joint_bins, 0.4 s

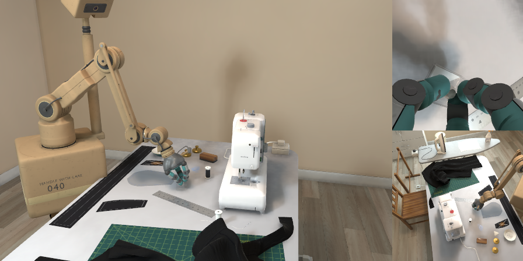R joints -47 54 163 -6 60 72, 452 429 45, 40 31 -86, 87 -43 25, 10, tips 0 -20 120, 10 6 116, -12 7 121. Torso joints 93. Camera 1688 -200 732, -83 47 -32, 49 87 -1

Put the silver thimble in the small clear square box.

128 134 131 128 128 128 16 128 126 129 131 129 129 125 132 131 128
